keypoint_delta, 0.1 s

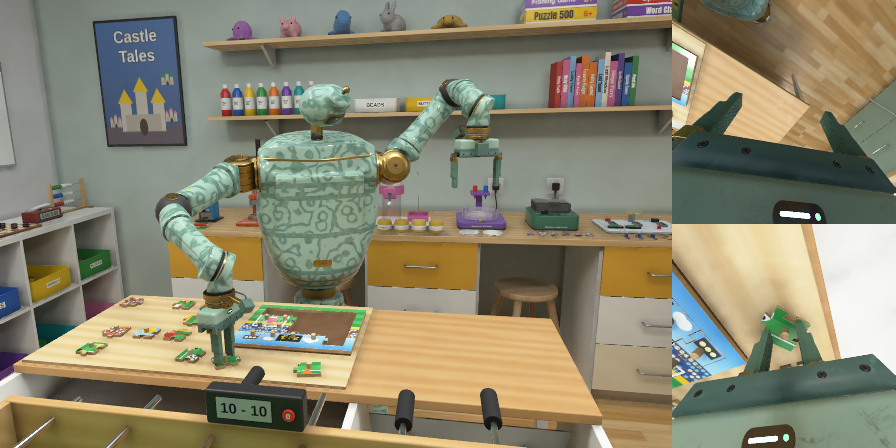R -267 526 1060, 1 100 0, -37 0 -93, 34. L 386 196 1409, 0 100 0, 99 0 15, 110. Base. Camera 555, -1 21 98, 100 2 0

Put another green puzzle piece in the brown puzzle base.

R500500500488499468512499531 L500500500 B500500500
